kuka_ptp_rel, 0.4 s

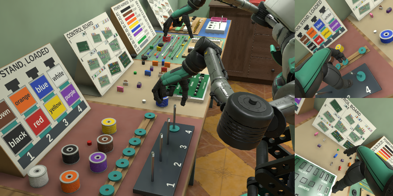R joints 119 71 -80 108 -100 82 -143, 552 -303 1027, -1 0 -100, 100 -1 -1, 96, tips 15 -12 123, 23 106 124, 6 106 125, -10 40 67, -21 39 60. L joints 110 59 -84 132 64 -86 73, 476 140 935, 1 1 -100, -100 -1 -1, 61, tips 15 -8 125, 24 -84 125, 6 -85 126, -10 -40 64, -22 -39 57. Torso joints 156. Base. Camera 279 1048 1436, 26 -84 -47, -96 -30 0

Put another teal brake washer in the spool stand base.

R: PTP_REL {A1 -0.01, A2 0.09, A3 0.01, A4 0.06, A5 0.02, A6 -0.02, A7 -0.01}
L: PTP_REL {A1 -2.97, A2 -0.86, A3 -1.52, A4 -12.82, A5 -2.31, A6 7.48, A7 -9.94}
L: GRIP(61.5)
L: SET_ring({ring_x 0.1, ring_y 0.4, ring_z 1.1})
L: SET_little({little_x 0.1, little_y 0.5, little_z 1.1})
